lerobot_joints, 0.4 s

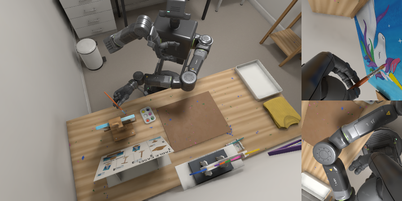R joints 116 15 -51 87 -55 99 -31, 337 72 460, -45 84 -30, 27 -19 -94, 72, tips 15 3 124, 24 90 126, 6 90 125, -10 41 66, -21 40 59. L joints 99 -1 -94 79 -1 -62 -47, 668 -135 287, 88 10 47, -41 66 63, 4, tips 16 -36 124, 24 -56 126, 5 -55 125, -10 -43 56, -22 -42 51. Torso joints 199. Base. Camera 955 176 1145, -40 -16 -90, -35 94 -1
{"right_j1.pos": 116.4, "right_j2.pos": 14.8, "right_j3.pos": -50.5, "right_j4.pos": 86.7, "right_j5.pos": -55.4, "right_j6.pos": 99.0, "right_j7.pos": -30.5, "right_grip.pos": 75, "right_thumb_x.pos": 15.0, "right_thumb_y.pos": 2.8, "right_thumb_z.pos": 124.4, "right_index_x.pos": 24.0, "right_index_y.pos": 90.1, "right_index_z.pos": 125.9, "right_middle_x.pos": 6.2, "right_middle_y.pos": 90.4, "right_middle_z.pos": 125.4, "right_ring_x.pos": -9.9, "right_ring_y.pos": 40.7, "right_ring_z.pos": 66.0, "right_little_x.pos": -21.2, "right_little_y.pos": 39.6, "right_little_z.pos": 59.3, "left_j1.pos": 98.5, "left_j2.pos": -0.8, "left_j3.pos": -94.3, "left_j4.pos": 79.5, "left_j5.pos": -1.0, "left_j6.pos": -61.7, "left_j7.pos": -46.7, "left_grip.pos": 4, "left_thumb_x.pos": 15.6, "left_thumb_y.pos": -36.0, "left_thumb_z.pos": 124.0, "left_index_x.pos": 23.7, "left_index_y.pos": -55.5, "left_index_z.pos": 125.5, "left_middle_x.pos": 5.5, "left_middle_y.pos": -54.7, "left_middle_z.pos": 124.9, "left_ring_x.pos": -9.9, "left_ring_y.pos": -43.0, "left_ring_z.pos": 56.1, "left_little_x.pos": -21.9, "left_little_y.pos": -41.6, "left_little_z.pos": 50.5, "t1.pos": 199.2, "forward.pos": 0.0, "left.pos": 0.0, "turn_left.pos": 0.0}

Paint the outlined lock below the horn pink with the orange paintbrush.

{"right_j1.pos": 116.4, "right_j2.pos": 14.8, "right_j3.pos": -50.5, "right_j4.pos": 86.6, "right_j5.pos": -55.4, "right_j6.pos": 99.0, "right_j7.pos": -30.6, "right_grip.pos": 76, "right_thumb_x.pos": 15.1, "right_thumb_y.pos": 2.2, "right_thumb_z.pos": 124.4, "right_index_x.pos": 24.0, "right_index_y.pos": 90.0, "right_index_z.pos": 125.9, "right_middle_x.pos": 6.1, "right_middle_y.pos": 90.6, "right_middle_z.pos": 125.4, "right_ring_x.pos": -9.9, "right_ring_y.pos": 40.6, "right_ring_z.pos": 66.1, "right_little_x.pos": -20.9, "right_little_y.pos": 39.6, "right_little_z.pos": 59.4, "left_j1.pos": 98.6, "left_j2.pos": 0.4, "left_j3.pos": -94.1, "left_j4.pos": 78.5, "left_j5.pos": -0.8, "left_j6.pos": -59.0, "left_j7.pos": -46.8, "left_grip.pos": 0, "left_thumb_x.pos": 16.5, "left_thumb_y.pos": -44.5, "left_thumb_z.pos": 121.6, "left_index_x.pos": 23.1, "left_index_y.pos": -51.4, "left_index_z.pos": 124.4, "left_middle_x.pos": 5.3, "left_middle_y.pos": -50.3, "left_middle_z.pos": 123.0, "left_ring_x.pos": -10.0, "left_ring_y.pos": -43.2, "left_ring_z.pos": 56.1, "left_little_x.pos": -21.6, "left_little_y.pos": -41.6, "left_little_z.pos": 50.4, "t1.pos": 199.2, "forward.pos": 0.0, "left.pos": 0.1, "turn_left.pos": 0.0}
